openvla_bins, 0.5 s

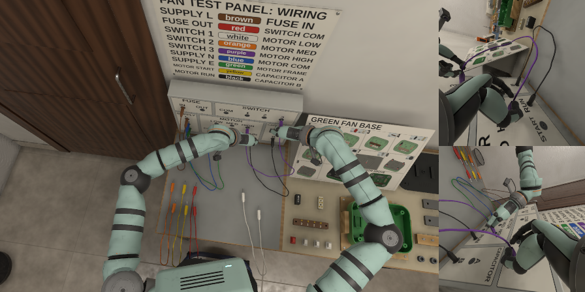R 210 -52 999, -7 -18 98, -98 -19 -11, 5, tips 16 27 90, 15 51 91, 6 38 53. L 103 -28 1098, 7 -15 99, -99 -12 5, 5, tips 16 -28 89, 16 -52 92, 5 -38 52. Base. Camera 1146, 0 -36 -93

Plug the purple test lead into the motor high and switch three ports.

128 131 127 128 128 128 15 127 128 128 127 129 129 128 128 134 127 130 128 128 128 128 18 127 129 128 128 127 128 128 128 133 128 128 128
